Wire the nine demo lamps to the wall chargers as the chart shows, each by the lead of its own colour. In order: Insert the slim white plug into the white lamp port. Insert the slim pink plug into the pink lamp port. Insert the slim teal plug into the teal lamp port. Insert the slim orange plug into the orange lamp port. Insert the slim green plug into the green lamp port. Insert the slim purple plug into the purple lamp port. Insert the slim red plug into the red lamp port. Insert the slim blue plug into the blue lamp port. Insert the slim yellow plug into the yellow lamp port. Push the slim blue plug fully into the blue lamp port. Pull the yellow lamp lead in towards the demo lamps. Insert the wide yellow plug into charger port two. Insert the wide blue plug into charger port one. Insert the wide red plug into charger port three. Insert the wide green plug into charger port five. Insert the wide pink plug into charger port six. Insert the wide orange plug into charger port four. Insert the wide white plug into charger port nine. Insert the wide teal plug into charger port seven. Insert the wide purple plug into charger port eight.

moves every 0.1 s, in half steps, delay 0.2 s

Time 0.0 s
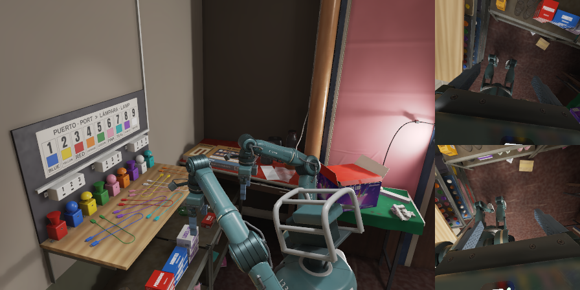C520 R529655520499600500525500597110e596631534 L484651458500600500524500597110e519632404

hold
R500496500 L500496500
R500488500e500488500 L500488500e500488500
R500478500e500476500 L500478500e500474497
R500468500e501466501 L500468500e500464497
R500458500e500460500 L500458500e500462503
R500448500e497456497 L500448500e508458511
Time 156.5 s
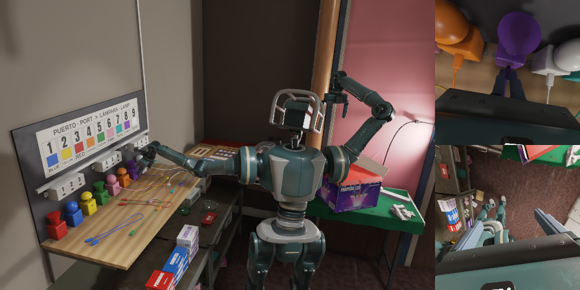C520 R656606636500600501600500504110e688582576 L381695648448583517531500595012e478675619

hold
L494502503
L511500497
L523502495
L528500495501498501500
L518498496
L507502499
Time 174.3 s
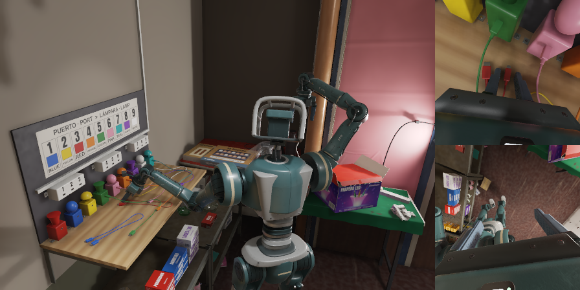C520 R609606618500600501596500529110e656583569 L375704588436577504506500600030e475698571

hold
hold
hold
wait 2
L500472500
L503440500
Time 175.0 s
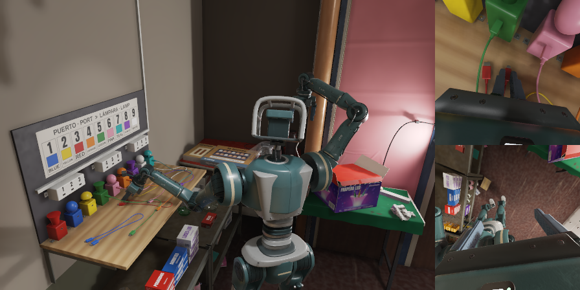C520 R609606618500600501596500529110e656583569 L375704588436577504506500600012e475698571

L509416497499500499500
L514406495499500496500
L521398493500500497500
L523396492
L519394493500500508500
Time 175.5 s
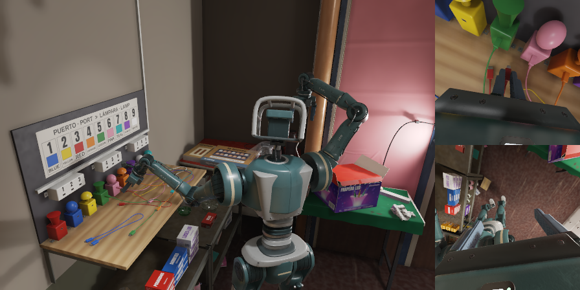C520 R609606618500600501596500529110e656583569 L377688588437578503506500600012e471690575

L514394495501500516500
L509392497502500520500
L503390500501500521500
L501390501501500524500
L501390501502500526500
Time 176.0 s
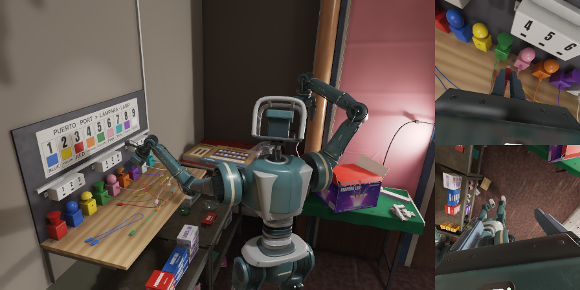C520 R609606618500600501596500529110e656583569 L382659586430571504506500600012e467679580

L507390499502500526500
L517392495501500524500
L534398492501500524500
L550404488502500523500
L557410487501502521500e521466522
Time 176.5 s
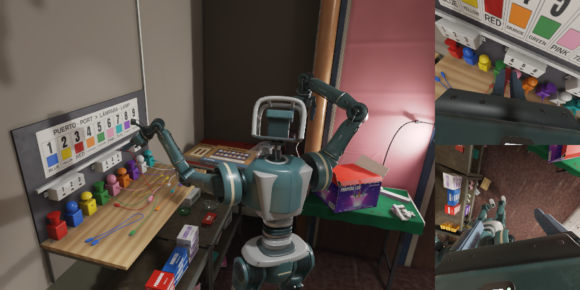C520 R609606618500600501596500529110e656583569 L384629585416554504505500600012e463667583

L558410486501500521500e533460529
L560410484501500521500
L560410484501500521500
L557408484502500520500e532448522
L555406486501500521500e534444520
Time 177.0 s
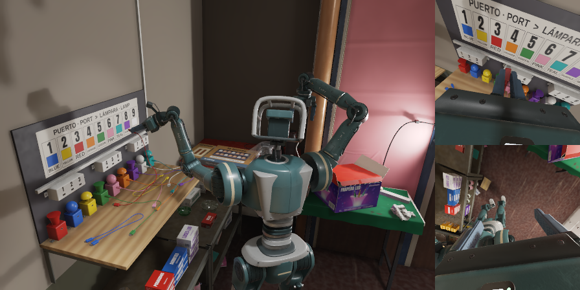C520 R609606618500600501596500529110e656583569 L399604582407536505506500600012e468657588

L554404487502500523500e521446510
L550402488502500523500
L545402490501500521500
L544400491501500518500
L544400491501500513500
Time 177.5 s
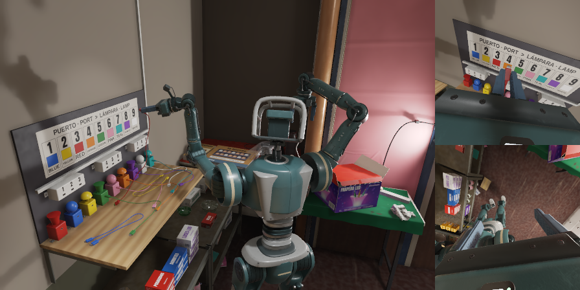C520 R609606618500600501596500529110e656583569 L414579578402517506506500600012e474643592

L544406491501500507500
L534422492
L526442495
L513468499
L504490499499500501500
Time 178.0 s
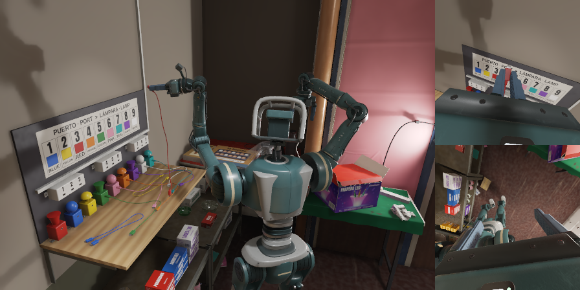C520 R609606618500600501596500529110e656583569 L425554575400507505505500600012e479623590

hold
hold
hold
hold
hold
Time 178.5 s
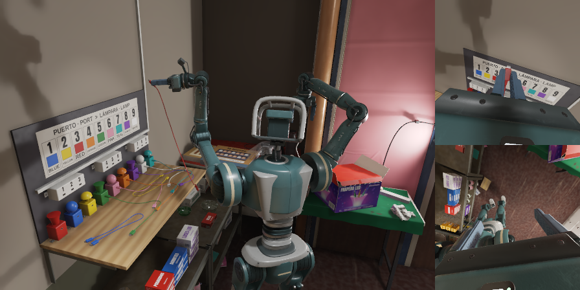C520 R609606618500600501596500529110e656583569 L427550575400507505505500600012e480619589

hold
hold
hold
hold
hold
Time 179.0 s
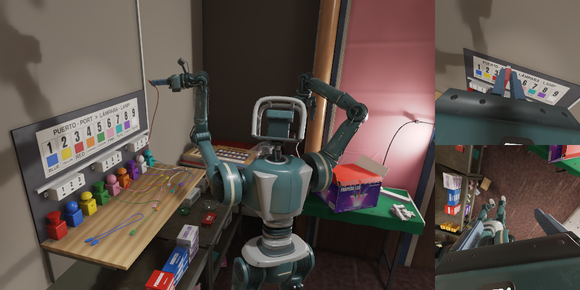C520 R609606618500600501596500529110e656583569 L427550575400507505505500600012e480619589

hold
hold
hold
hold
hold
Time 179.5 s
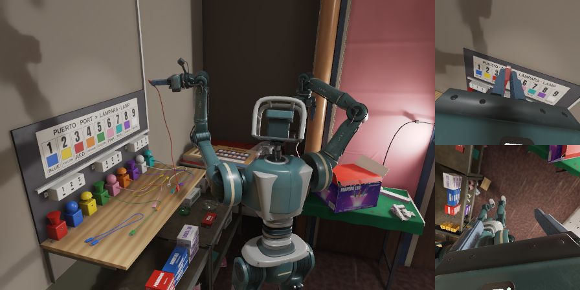C520 R609606618500600501596500529110e656583569 L427550575400507505505500600012e480619589

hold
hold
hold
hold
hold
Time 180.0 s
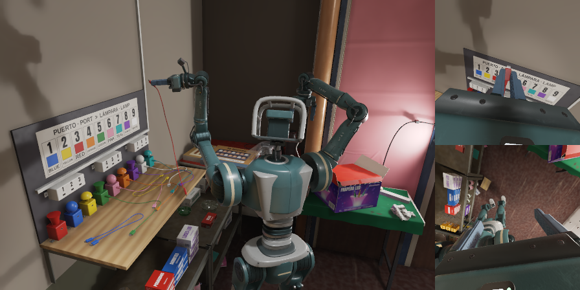C520 R609606618500600501596500529110e656583569 L427550575400507505505500600012e480619589

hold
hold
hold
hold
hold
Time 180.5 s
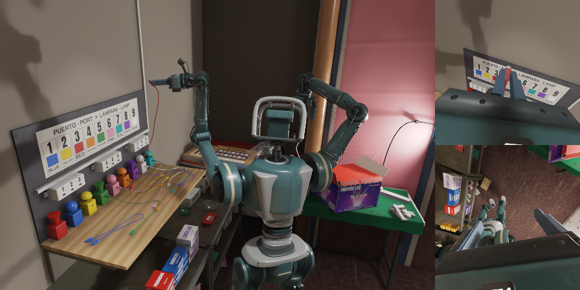C520 R609606618500600501596500529110e656583569 L427550575400507505505500600012e480619589

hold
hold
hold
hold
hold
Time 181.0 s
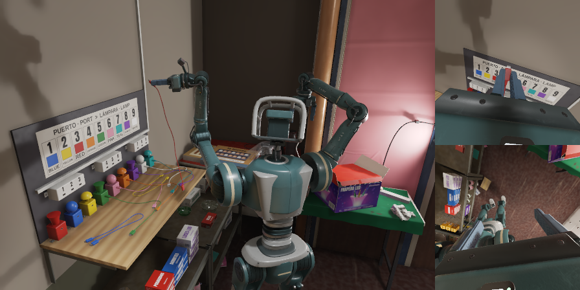C520 R609606618500600501596500529110e656583569 L427550575400507505505500600012e480619589

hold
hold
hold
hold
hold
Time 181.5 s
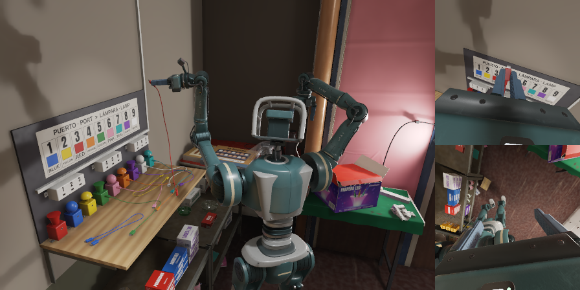C520 R609606618500600501596500529110e656583569 L427550575400507505505500600012e480619589

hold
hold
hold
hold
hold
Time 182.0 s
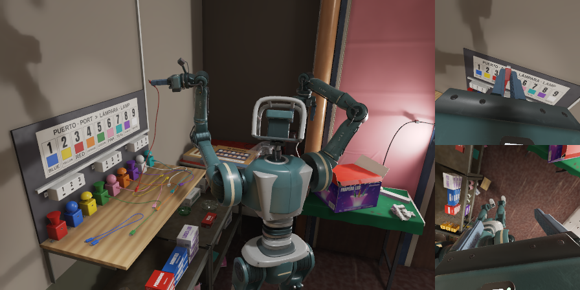C520 R609606618500600501596500529110e656583569 L427550575400507505505500600012e480619589

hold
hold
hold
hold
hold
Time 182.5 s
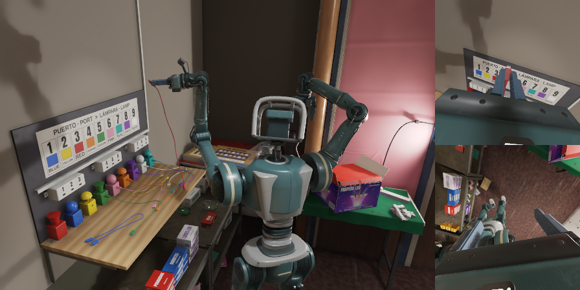C520 R609606618500600501596500529110e656583569 L427550575400507505505500600012e480619589

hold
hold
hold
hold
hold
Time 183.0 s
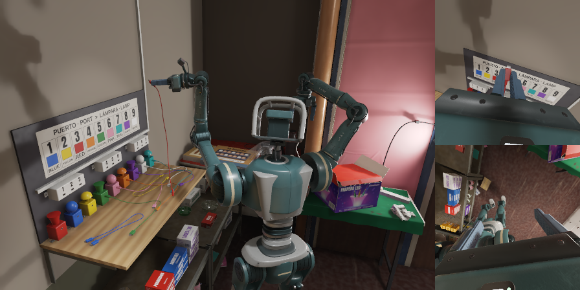C520 R609606618500600501596500529110e656583569 L427550575400507505505500600012e480619589

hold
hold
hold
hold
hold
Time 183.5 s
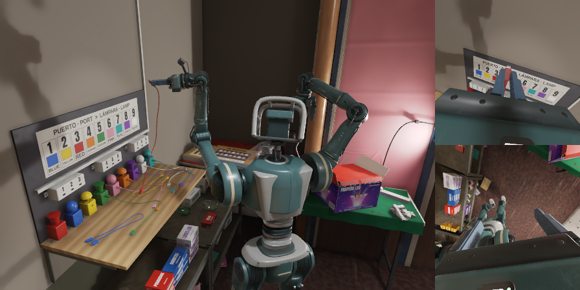C520 R609606618500600501596500529110e656583569 L427550575400507505505500600012e480619589

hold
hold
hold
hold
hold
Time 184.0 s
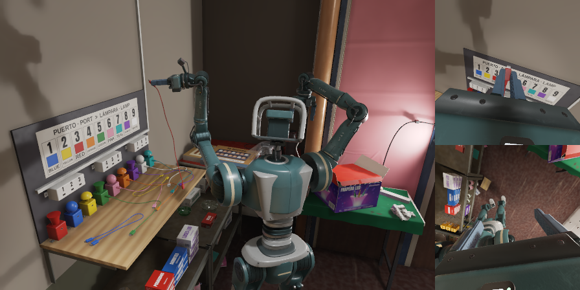C520 R609606618500600501596500529110e656583569 L427550575400507505505500600012e480619589

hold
L493500490500502500500
L486500477500506500500
L479498467500508500500
L477498461500510500500
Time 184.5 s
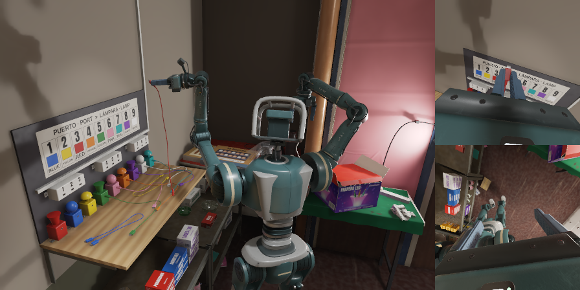C520 R609606619500600501596500529110e656583569 L427550574400507506506501600012e480619589

L478500460500510500500
L477502459500510500500
L474500456500510500500
L471500450500512500500
L464502440501514499500
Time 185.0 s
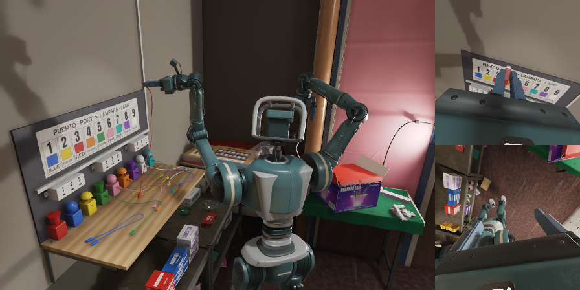C520 R609606618500600501596500529110e656583569 L421550564401507515515501599012e476615586

L460504430500516500500
L456504423500518500500
L455506421501520501500
L453506420501520501500e485446447
L455506421500518500500e488444442
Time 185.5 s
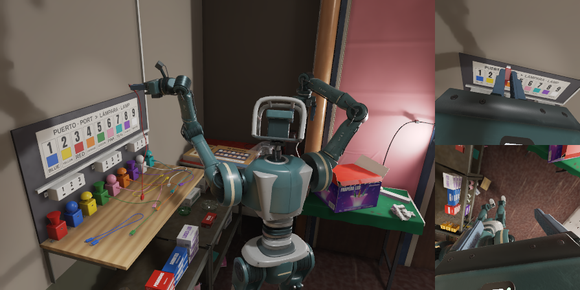C520 R609606618500600501596500529110e656583569 L411550547404507528528500596012e470606577

L462504429500516500500e481454437
L466506436500514500500e479464437
L469506447500512500500e491466447
L474506456500510500500e501466455
L480504459500508500500e497474456
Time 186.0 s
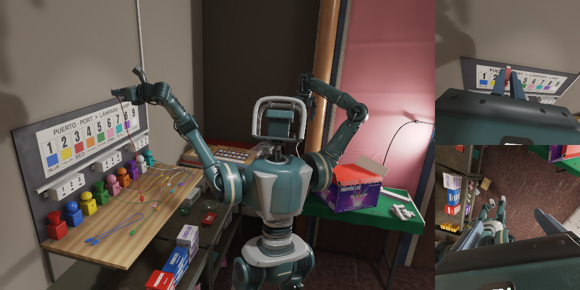C520 R609606618500600501596500529110e656583569 L400552527410507544544500590012e465594561

L481504460500508500500e490482455
L478506463500508500500
L479506467501508501500
L486504477501506501500
L492504486
